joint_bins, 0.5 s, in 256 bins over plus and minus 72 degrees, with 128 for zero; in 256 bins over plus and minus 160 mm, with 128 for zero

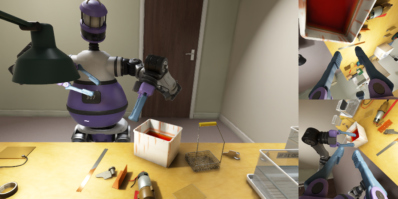R joints 89 -1 -61 46 -68 63 -154, 626 146 237, 5 89 -45, 25 -45 -86, 24. L joints 68 41 -39 82 73 -90 124, 635 286 136, 40 -36 -84, 92 17 37, 38. Torso joints 47. Camera 1204 307 386, -95 5 -31, 4 100 4

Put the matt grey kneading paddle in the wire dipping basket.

128 128 128 128 128 128 128 62 148 91 122 63 112 136 153 97 128
